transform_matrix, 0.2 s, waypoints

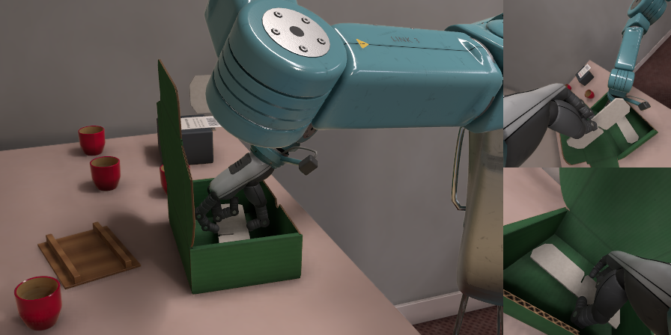R 477 202 20, 0 0 -100, 73 69 0, 28, tips 16 18 107, 16 78 107, 6 45 64. L 417 260 309, -5 11 -99, -77 63 11, 0, tips 15 -39 124, 22 -50 126, 3 -52 125. Base. Camera -68 933 525, 53 -75 -39, -82 -57 0
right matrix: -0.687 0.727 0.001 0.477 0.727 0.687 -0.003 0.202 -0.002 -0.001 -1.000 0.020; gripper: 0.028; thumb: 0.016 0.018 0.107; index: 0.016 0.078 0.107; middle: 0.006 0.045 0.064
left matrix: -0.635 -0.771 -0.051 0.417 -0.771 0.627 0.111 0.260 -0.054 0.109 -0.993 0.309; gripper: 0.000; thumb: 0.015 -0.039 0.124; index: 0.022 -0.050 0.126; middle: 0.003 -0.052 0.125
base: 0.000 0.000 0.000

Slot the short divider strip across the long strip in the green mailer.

right matrix: -0.694 0.720 0.002 0.478 0.720 0.694 0.001 0.201 -0.001 0.002 -1.000 0.052; gripper: 0.013; thumb: 0.017 0.020 0.106; index: 0.017 0.074 0.107
left matrix: -0.635 -0.771 -0.051 0.417 -0.771 0.627 0.111 0.260 -0.054 0.110 -0.993 0.308; thumb: 0.020 -0.065 0.113; index: 0.019 -0.032 0.117; middle: 0.004 -0.043 0.120
